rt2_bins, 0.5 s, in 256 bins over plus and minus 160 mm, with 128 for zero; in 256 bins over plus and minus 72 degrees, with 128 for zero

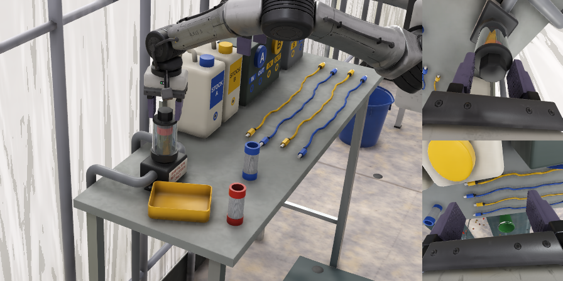R 514 59 228, 0 0 -100, 0 -100 0, 94. L 547 465 184, 0 0 -100, 93 36 0, 50. Camera -204 1739 948, 38 -78 -49, -88 -47 5

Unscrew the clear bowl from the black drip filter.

0 128 128 128 128 128 128 0 128 128 128 128 128 22 118
